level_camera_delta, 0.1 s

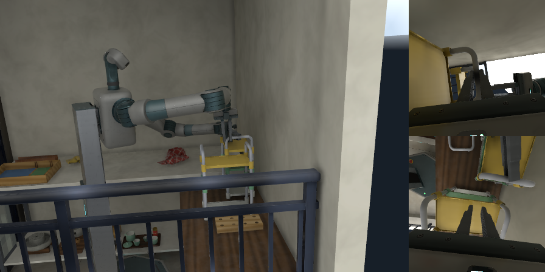R 102 563 1906, 5 100 1, 100 -5 8, 22. L 172 586 2011, 40 -1 -92, -1 -100 1, 15. Base. Camera 972, -1 27 96, 100 5 0

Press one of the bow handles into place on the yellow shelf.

R501501500500500500500 L500512500502500501485 B500500500
